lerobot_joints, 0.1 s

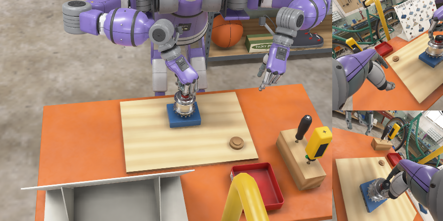R joints 144 47 -95 118 87 -62 35, 494 -60 149, -1 -1 -100, 76 65 -1, 20, tips 15 22 124, 15 71 126, 6 43 74, -10 40 66. L joints 139 75 -87 125 88 -66 49, 473 201 158, -5 -26 -97, -98 17 0, 33, tips 15 -13 124, 15 -80 126, 6 -44 74, -10 -40 66. Torso joints 329. Camera 1425 -242 1119, -66 8 -75, 10 99 2
{"right_j1.pos": 143.9, "right_j2.pos": 46.5, "right_j3.pos": -95.0, "right_j4.pos": 117.5, "right_j5.pos": 87.4, "right_j6.pos": -61.6, "right_j7.pos": 34.9, "right_grip.pos": 21, "right_thumb_x.pos": 15.0, "right_thumb_y.pos": 22.2, "right_thumb_z.pos": 124.2, "right_index_x.pos": 14.8, "right_index_y.pos": 71.5, "right_index_z.pos": 125.6, "right_middle_x.pos": 6.2, "right_middle_y.pos": 43.3, "right_middle_z.pos": 73.7, "right_ring_x.pos": -10.0, "right_ring_y.pos": 40.1, "right_ring_z.pos": 65.8, "left_j1.pos": 139.1, "left_j2.pos": 75.1, "left_j3.pos": -87.5, "left_j4.pos": 125.3, "left_j5.pos": 88.5, "left_j6.pos": -65.7, "left_j7.pos": 48.7, "left_grip.pos": 35, "left_thumb_x.pos": 14.5, "left_thumb_y.pos": -13.5, "left_thumb_z.pos": 124.4, "left_index_x.pos": 15.1, "left_index_y.pos": -79.7, "left_index_z.pos": 125.8, "left_middle_x.pos": 5.7, "left_middle_y.pos": -43.5, "left_middle_z.pos": 73.8, "left_ring_x.pos": -10.0, "left_ring_y.pos": -40.2, "left_ring_z.pos": 66.0, "t1.pos": 328.9}

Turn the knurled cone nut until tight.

{"right_j1.pos": 136.2, "right_j2.pos": 46.9, "right_j3.pos": -88.2, "right_j4.pos": 108.9, "right_j5.pos": 104.3, "right_j6.pos": -61.0, "right_j7.pos": -3.3, "right_grip.pos": 21, "right_thumb_x.pos": 15.2, "right_thumb_y.pos": 22.3, "right_thumb_z.pos": 124.2, "right_index_x.pos": 15.1, "right_index_y.pos": 70.4, "right_index_z.pos": 125.5, "right_middle_x.pos": 5.9, "right_middle_y.pos": 43.3, "right_middle_z.pos": 73.7, "right_ring_x.pos": -10.0, "right_ring_y.pos": 40.2, "right_ring_z.pos": 65.8, "left_j1.pos": 139.0, "left_j2.pos": 75.0, "left_j3.pos": -87.6, "left_j4.pos": 125.3, "left_j5.pos": 88.3, "left_j6.pos": -65.6, "left_j7.pos": 48.7, "left_grip.pos": 35, "left_thumb_x.pos": 14.6, "left_thumb_y.pos": -13.2, "left_thumb_z.pos": 124.4, "left_index_x.pos": 15.1, "left_index_y.pos": -79.9, "left_index_z.pos": 125.9, "left_middle_x.pos": 5.7, "left_middle_y.pos": -43.5, "left_middle_z.pos": 73.9, "left_ring_x.pos": -10.0, "left_ring_y.pos": -40.1, "left_ring_z.pos": 65.5, "t1.pos": 330.0}
